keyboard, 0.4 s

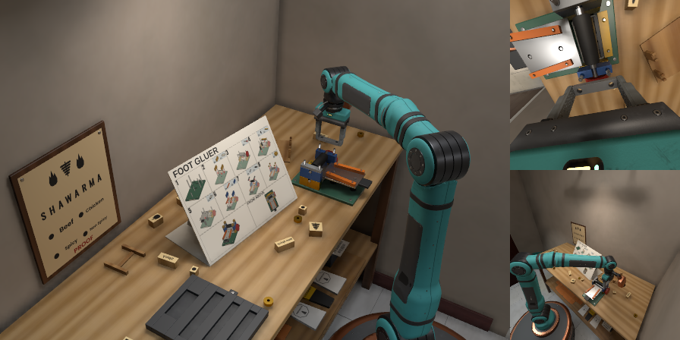R 278 975 1557, 0 100 0, -86 0 51, 76. Base. Camera 1110, 1 58 81, 100 -2 0

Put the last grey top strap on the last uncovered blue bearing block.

> a3 f3 s5 x12
